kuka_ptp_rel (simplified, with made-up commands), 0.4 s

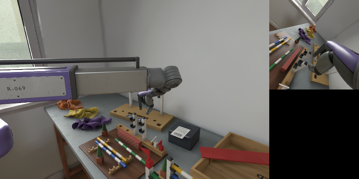R joints 42 87 209 44 -107 -115, 593 -315 195, 10 16 -98, 20 96 18, 13, tips 15 26 122, 15 70 123, 6 36 87, -9 31 78, -18 32 70. Torso joints 706. Base. Camera 26 -688 512, 76 57 -30, 59 -81 -4

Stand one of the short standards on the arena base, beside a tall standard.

PTP_REL {A1 0.22, A2 -0.14, A3 0.8, A4 0.04, A5 -0.40, A6 -0.73}
GRIP(12.6)
